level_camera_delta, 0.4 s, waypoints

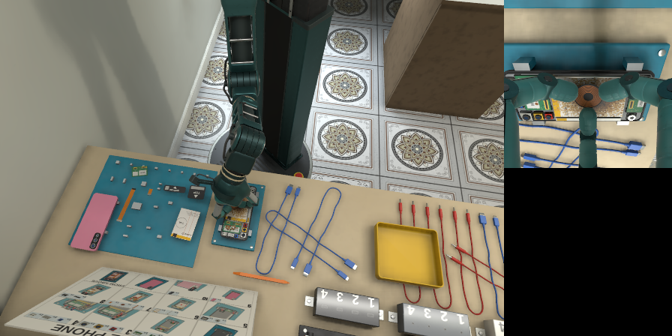R -63 822 336, 0 100 0, 65 0 76, 24, tips 0 -20 136, 18 10 136, -18 10 136. Base. Camera 860, -1 88 48, 100 1 0

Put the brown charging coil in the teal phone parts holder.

R357492490500500500485t500510493i485492490m515492489 B500500500
